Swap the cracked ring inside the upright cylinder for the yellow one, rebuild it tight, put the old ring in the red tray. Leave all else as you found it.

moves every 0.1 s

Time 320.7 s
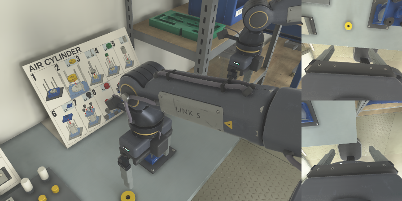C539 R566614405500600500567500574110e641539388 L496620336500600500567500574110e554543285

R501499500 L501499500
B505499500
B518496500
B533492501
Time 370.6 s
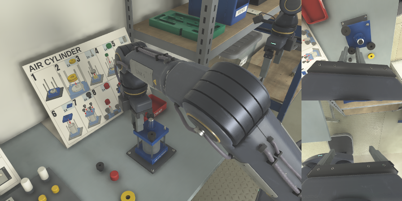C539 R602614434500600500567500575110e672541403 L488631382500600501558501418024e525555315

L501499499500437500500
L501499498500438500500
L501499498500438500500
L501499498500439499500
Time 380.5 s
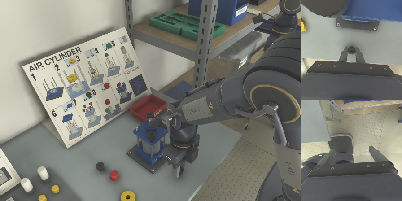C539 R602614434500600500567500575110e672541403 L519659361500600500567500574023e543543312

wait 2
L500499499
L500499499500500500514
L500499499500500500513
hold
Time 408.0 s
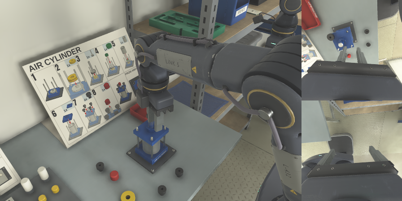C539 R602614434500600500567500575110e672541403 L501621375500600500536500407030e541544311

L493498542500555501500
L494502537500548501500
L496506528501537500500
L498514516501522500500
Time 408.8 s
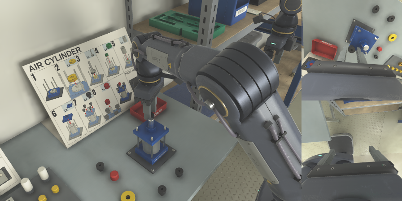C539 R602614434500600500567500575110e672541403 L498631393501600500459500409030e530552325

L501503499
hold
hold
hold
L501499499500475500500
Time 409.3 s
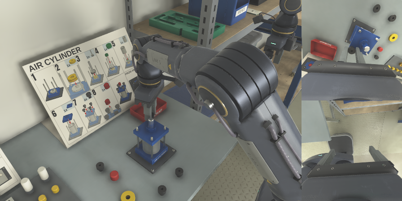C539 R602614434500600500567500575110e672541403 L498632393500600500459500409023e530552325

L501499499500450500500
L501499499500440500500
L501499499501438500500
L501499499501438500500
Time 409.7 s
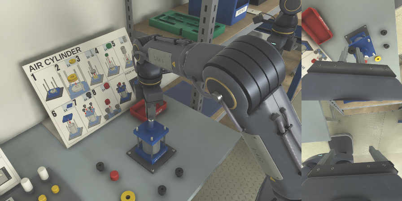C539 R602614434500600500567500575110e672541403 L498632393500600500538500407023e534550327

L501499499500439500500
L501499499500439500500
L501499499500439500500
L501499499500439500500
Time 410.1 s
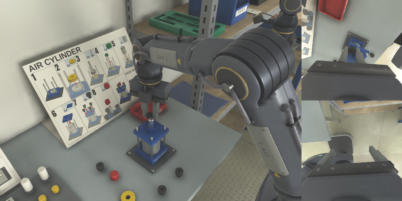C539 R602614434500600500567500575110e672541403 L498632393500600500596500471023e538549330

L501499499501438500500e513496511
L501499499501438500500
L501499499500439500500
L501499499500440499500
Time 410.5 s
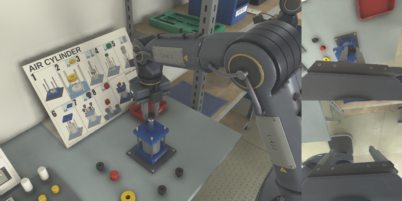C539 R602614434500600500567500575110e672541403 L498632393500600500582500557023e543547334

L501499499500440499500
L501499499500438499500
L501499499501438500500
L501499499501439500500
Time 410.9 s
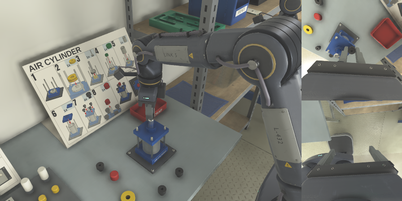C539 R602614434500600500567500575110e672541403 L498632393500600500506500600023e548547338

L501499499500439500500
L501499499500439500500
L501499499500438500500
L501498499501440500500e515503516
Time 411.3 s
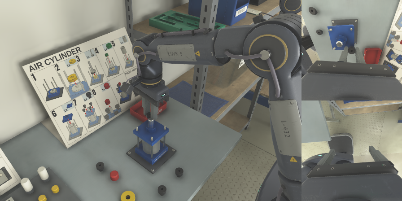C539 R602614434500600500567500575110e672541403 L498632393500600500426500567023e553547344

L501498499501444500515
L501498499500463500507
L501498499500485500500
hold
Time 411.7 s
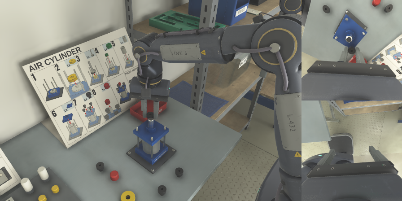C539 R602614434500600500567500575110e672541403 L498632393500600500402500518023e557548348

hold
hold
L499500499500505500500
L500500499500525500500
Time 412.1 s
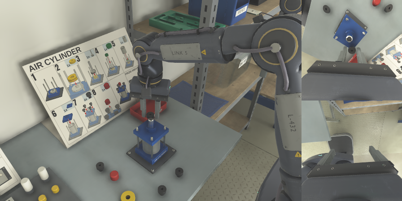C539 R602614434500600500567500575110e672541403 L498631393500600500402500521030e557548348

L500500499500548500500
L500500498500559500500
L500499499500561500500
L501499499500561500500
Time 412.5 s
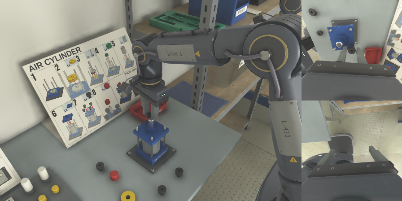C539 R602614434500600500567500575110e672541403 L498632393500600500445500583030e552547342

L501499499500562500500
L500500499500562500500
L500499499500561500500
L500499499500562500500
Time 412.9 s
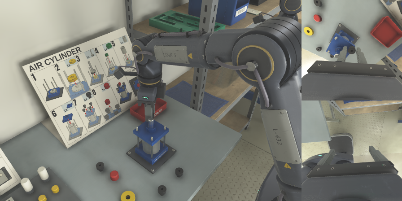C539 R602614434500600500567500575110e672541403 L498631393500600500532500595030e546547337

L501500499500560500500
L501500499501561500500
L501499499501562500500
L500499499500562501500e492502494
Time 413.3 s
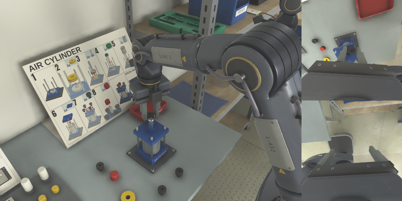C539 R602614434500600500567500575110e672541403 L498631393500600501593499536030e541548332

L500499500500562501500
L501500500500561500500
L501500499500561500500
L501499499500562500500
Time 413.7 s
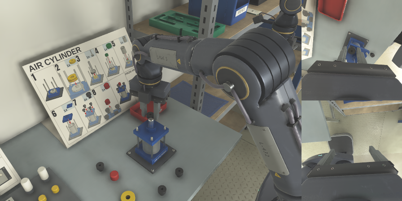C539 R602614434500600500567500575110e672541403 L498632393500600500586500448030e537549329

L500499499500561500500
L500499499500561501500
L501500499500562501500
L501499499500560500500
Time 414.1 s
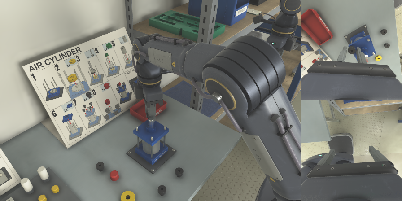C539 R602614434500600500567500575110e672541403 L498631393500600500514500401030e533551326

L501500499500558500470
L500500499500536500500
L500499499500514500500
hold
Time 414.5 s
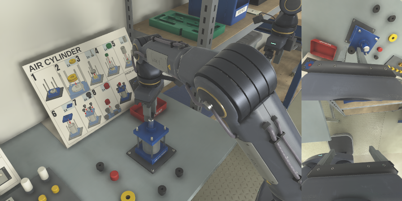C539 R602614434500600500567500575110e672541403 L498631393500600500459500409029e530552324

hold
hold
L501499499500495500500
L501499499500475500500
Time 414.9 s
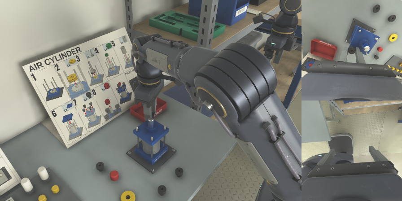C539 R602614434500600500567500575110e672541403 L498631393500600500461500408024e530552325

L501499499500452500500
L501499499500441500500
L501499499500439500500
L501499499500439500500
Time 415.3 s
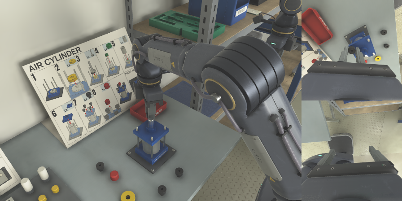C539 R602614434500600500567500575110e672541403 L498631393500600500537500407024e533551327

L501499499500438500500e512495509
L501499499500438500500
L501499499500438500500
L501499499500440500500
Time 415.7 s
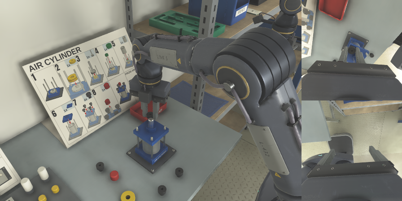C539 R602614434500600500567500575110e672541403 L498631393500600500596500472024e538549330

L501499499500440500500
L501499499500438500500
L501499499500439500500
L501499499500438500500
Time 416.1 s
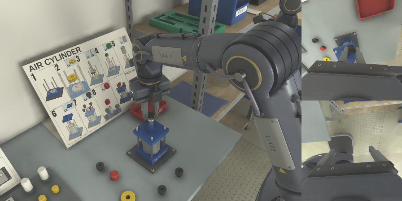C539 R602614434500600500567500575110e672541403 L498631393500600500583500556024e543547334

L501499499500438500500e513498512
L501499499500439500500
L501499499500438500500
L500499499501440500500
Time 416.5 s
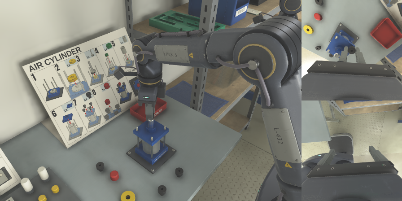C539 R602614434500600500567500575110e672541403 L498631393500600500506500600024e548547338

L500499499501439500500
L500499499500438500500
L501499499500438500500
L501499499500438500500e515503516
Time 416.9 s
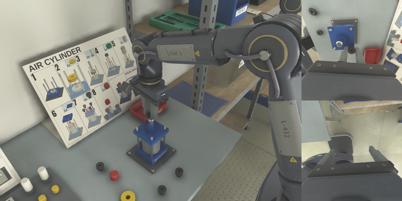C539 R602614434500600500567500575110e672541403 L498631393500600500427500568024e553547343

L501499499500442500514
L501499499500464500506
hold
L501499499500498500500
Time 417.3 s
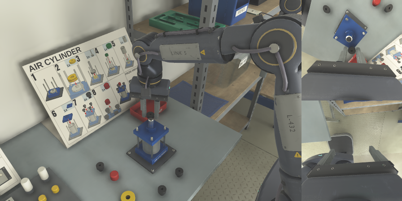C539 R602614434500600500567500575110e672541403 L498631393500600500402500519035e557548347

L500499499
hold
hold
hold
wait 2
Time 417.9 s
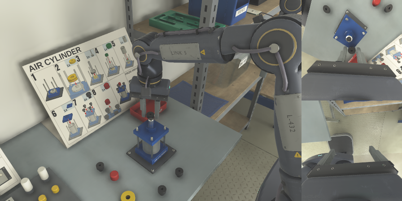C539 R602614434500600500567500575110e672541403 L498631393500600500402500519030e557548348

L500500499500525500500
L500500499500550500500
L500499498500560500500
L501499499500562500500
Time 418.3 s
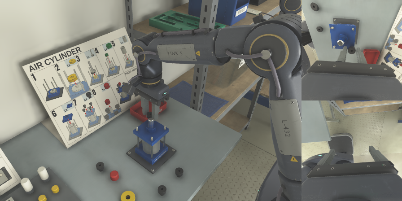C539 R602614434500600500567500575110e672541403 L498631393500600500436500576030e553547343

L501499499500562500500
L500499499501562500500
L500499499501561500500
L500499499500562501500
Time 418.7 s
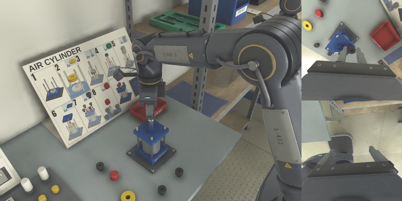C539 R602614434500600500567500575110e672541403 L498631393500600501520499598030e547547338

L501500499500561501500
L501500499500562500500e490502493
L500499499500561500500
L500499500500561500500
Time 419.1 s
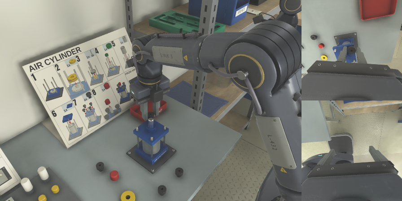C539 R602614434500600500567500575110e672541403 L498631393500600500589500546030e543547334

L501500499500561500500
L501500499500563500500
L501499499500561501500
L500499499500561501500
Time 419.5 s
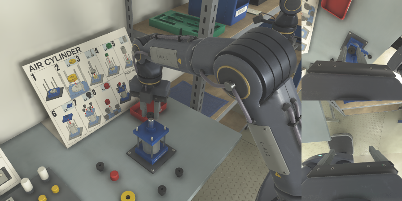C539 R602614434500600500567500575110e672541403 L498631393500600500591500458030e538549330

L500499499500562500500
L500499499500561500500
L501500499500561500500
L501500499500561500500
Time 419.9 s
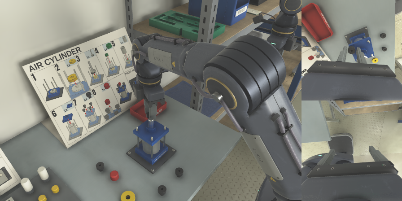C539 R602614434500600500567500575110e672541403 L498631393500600500524500403030e533550327

L501500499500562500500
L500499499501557500470
L501499499501536500500
hold
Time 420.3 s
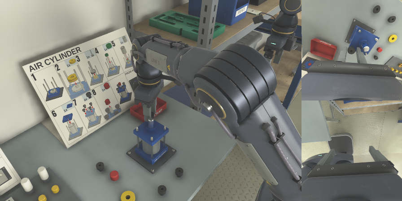C539 R602614434500600500567500575110e672541403 L498631393500600501460501408025e530552324

L501499500500502500500
hold
hold
L500499499500495501500
L500499499500475500500
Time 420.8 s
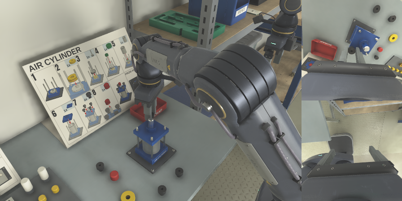C539 R602614434500600500567500575110e672541403 L498631393500600501461501408024e530552324

L500499499500453500500e510495508
L500499499500440500500
L500499499499439500500
L500499499499438500500
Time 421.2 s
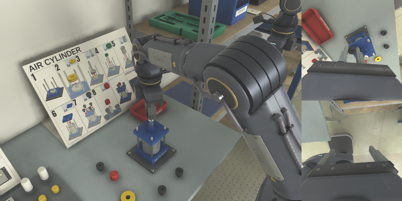C539 R602614434500600500567500575110e672541403 L498631393500600501537500407023e534550327

L500499499500439500500
L500499499500438500500
L500499498500439500500
L500499498500438500500
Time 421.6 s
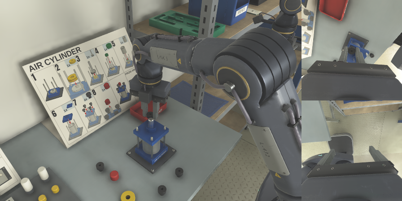C539 R602614434500600500567500575110e672541403 L498631393500600501596500472023e538549330

L501499498500439499500
L501499498500439499500
L501499498500439499500
L501499498500439499500
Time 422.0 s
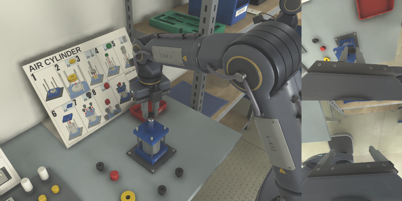C539 R602614434500600500567500575110e672541403 L498631393500600501582500557023e543547333

L501499499500438499500e513498513
L501499499500439499500
L501499499500440499500
L501499499500439499500
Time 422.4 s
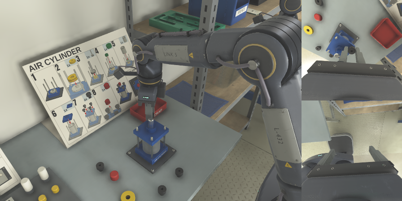C539 R602614434500600500567500575110e672541403 L498631393500600500507500600023e548547338

L501499499500439500500
L501499499500438500500
L501499499500439500500
L501499499500439500500
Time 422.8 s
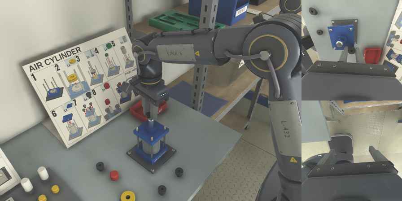C539 R602614434500600500567500575110e672541403 L498631393500600500426500567023e553547343

L501499499500443500514
L501499499500464500507
L501499499500486500500
L500499499500498500500
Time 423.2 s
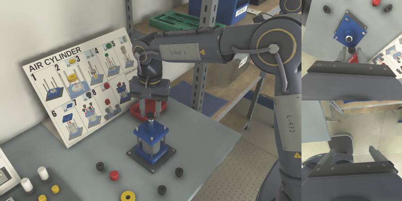C539 R602614434500600500567500575110e672541403 L498631393500600500402500519037e556548347

L500499499
hold
L501499499500504500500
L501500499500525500500
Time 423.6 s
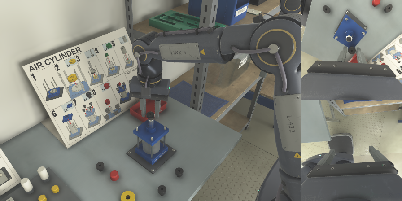C539 R602614434500600500567500575110e672541403 L498631393500600500402500521030e556548347

L500500499500548500500
L500499499500559500500e489498489
L500499499500562500500
L500500499500561500500
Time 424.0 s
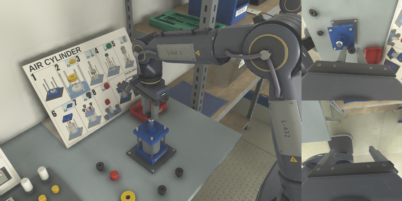C539 R602614434500600500567500575110e672541403 L498631393500600500446500584030e552547342

L500499499501561500500
L500499499501561500500
L501499499500562501500
L501500499500561501500
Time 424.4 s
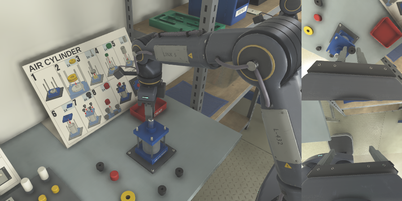C539 R602614434500600500567500575110e672541403 L498631393500600500530500595030e546547337

L501499499500562500500
L500499499500562500500
L500499499500561500500
L501500499500561500500
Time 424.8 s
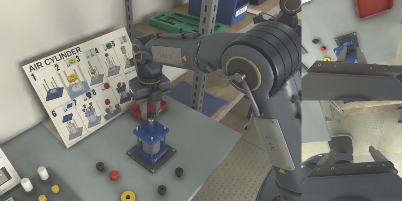C539 R602614434500600500567500575110e672541403 L498631393500600500594500535030e541548332

L501500499500561500500
L501499499500561501500
L500499499500562501500
L500499499500560500500e492504496
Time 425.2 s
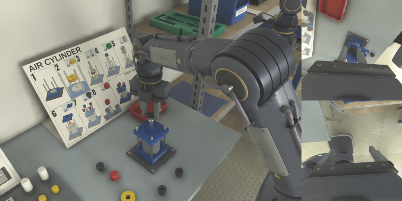C539 R602614434500600500567500575110e672541403 L498631393500600500586500449030e536549328

L500500500500562500500
L501500500500562500500
L501500499500561500500
L501499499500560500500
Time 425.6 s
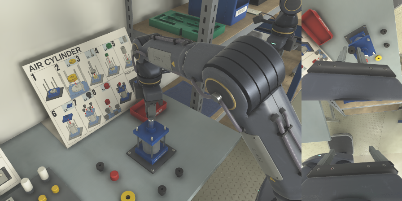C539 R602614434500600500567500575110e672541403 L498631393500600500513500401030e533551326

L501499499500557500470
L500499499501537500500
hold
L501499499500502501500
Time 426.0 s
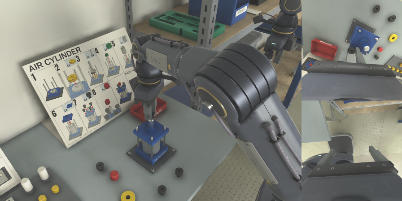C539 R602614434500600500567500575110e672541403 L498631393500600500459501409024e530552324

hold
L501499499500500500500
hold
hold
L501499499500475500500
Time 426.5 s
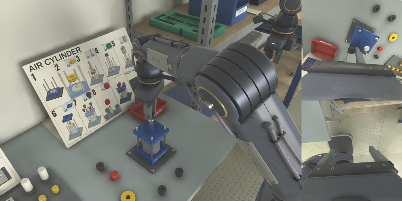C539 R602614434500600500567500575110e672541403 L498631393500600500459500409023e530552324

L501499499500450500500
L501499499500440500500
L500499499500439499500
L500499499500438499500
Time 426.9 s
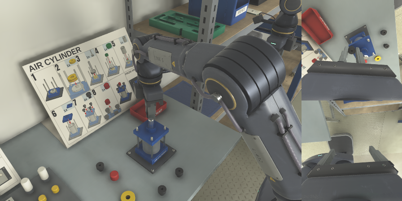C539 R602614434500600500567500575110e672541403 L498631393500600500537500407023e534550327

L500499499500439500500
L500499499500438500500
L501499499500438500500
L501499499500437500500e513496511
